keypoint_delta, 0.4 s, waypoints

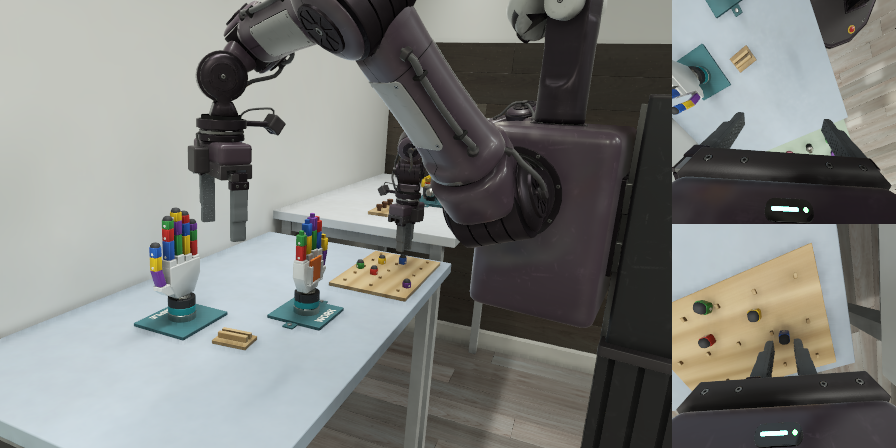R 208 404 1410, 0 100 -1, 64 1 77, 27. L -159 195 761, 0 100 0, 54 0 -84, 110. Base. Camera 466, 1 24 97, 100 -5 0

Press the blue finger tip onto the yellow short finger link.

R501502502500500501500500501 L500500499 B500500500
